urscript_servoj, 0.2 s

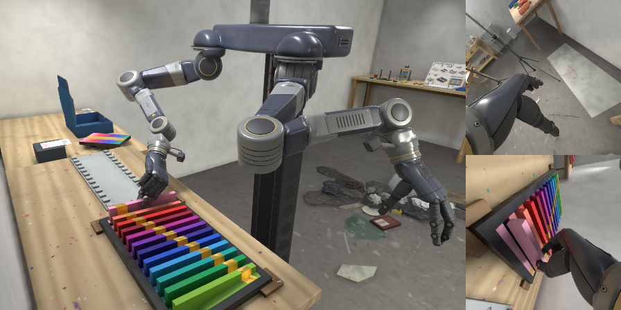R joints 35 72 -119 107 6 -34 15, 461 11 914, 69 0 -72, -1 100 0, 3, tips 15 34 124, 17 58 125, 6 45 62, -11 43 56, -22 42 51. L joints 32 73 92 121 -42 -84 -63, 90 570 999, 4 -4 -100, -4 -100 4, 96, tips 15 12 123, 21 -106 124, 4 -106 125, -13 -107 122, -28 -104 102. Torso joints 635. Base. Camera 730 743 1371, -59 -71 -38, -78 62 3
servoj([0.6049, 1.2492, -2.0763, 1.8694, 0.0984, -0.5924, 0.2614]) # right
rq_move(248) # right
set_thumb([0.015, 0.034, 0.124]) # right
set_index([0.017, 0.058, 0.125]) # right
set_middle([0.006, 0.045, 0.062]) # right
set_ring([-0.011, 0.043, 0.056]) # right
set_little([-0.022, 0.042, 0.051]) # right
servoj([0.5609, 1.2671, 1.6022, 2.1129, -0.7352, -1.4631, -1.1056]) # left
rq_move(0) # left
set_thumb([0.015, 0.012, 0.123]) # left
set_index([0.021, -0.106, 0.124]) # left
set_middle([0.004, -0.106, 0.125]) # left
set_ring([-0.013, -0.107, 0.122]) # left
set_little([-0.028, -0.104, 0.102]) # left
set_torso([0.635])
set_base([0.000, 0.000, 0.0000])

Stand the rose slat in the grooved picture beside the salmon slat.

servoj([0.6160, 1.2148, -2.0733, 1.8673, 0.0601, -0.6054, 0.2648]) # right
rq_move(255) # right
set_thumb([0.016, 0.043, 0.121]) # right
set_index([0.018, 0.049, 0.122]) # right
set_ring([-0.011, 0.043, 0.055]) # right
set_little([-0.022, 0.041, 0.051]) # right
set_base([0.000, 0.000, 0.0002])
